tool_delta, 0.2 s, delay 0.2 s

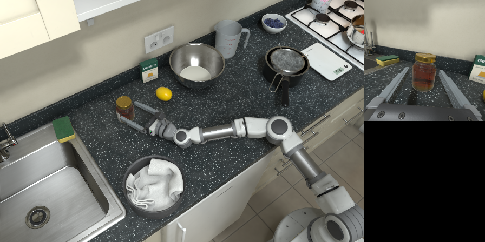R -157 1002 788, -85 4 53, 53 -1 85, 80. Camera 1059, 4 80 60, 100 -5 0

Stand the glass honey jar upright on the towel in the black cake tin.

R522500500495480502500
